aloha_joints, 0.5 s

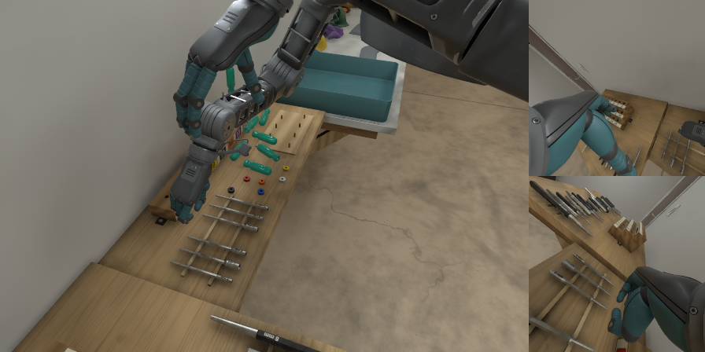R joints 7 22 -23 103 16 -63 -3, 522 -175 70, 7 -14 -99, 88 47 0, 5, tips 17 33 107, 18 62 108, 7 43 74, -10 40 66. L joints 91 23 -78 108 58 -96 79, 514 -7 422, 0 0 -100, -100 0 0, 96, tips 15 12 123, 21 -106 124, 4 -106 125, -13 -107 122. Torso joints 616. Base. Camera 733 369 667, -46 -60 -65, -79 61 0
[1.592, 0.403, -1.358, 1.878, 1.009, -1.683, 1.380, 1.00, 0.015, 0.012, 0.123, 0.021, -0.106, 0.124, 0.004, -0.106, 0.125, -0.013, -0.107, 0.122, 0.120, 0.385, -0.408, 1.806, 0.285, -1.098, -0.057, 0.05, 0.017, 0.033, 0.107, 0.018, 0.062, 0.108, 0.007, 0.043, 0.074, -0.010, 0.040, 0.066, 0.616, 0.000, 0.000, 0.000]

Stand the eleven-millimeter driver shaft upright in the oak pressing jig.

[1.591, 0.403, -1.358, 1.877, 1.009, -1.683, 1.379, 1.00, 0.015, 0.012, 0.123, 0.021, -0.106, 0.124, 0.004, -0.106, 0.125, -0.013, -0.107, 0.122, 0.294, 0.290, -0.445, 1.479, 0.509, -0.993, -0.205, 0.05, 0.017, 0.033, 0.107, 0.018, 0.062, 0.108, 0.007, 0.044, 0.074, -0.010, 0.040, 0.065, 0.616, 0.000, 0.000, 0.000]
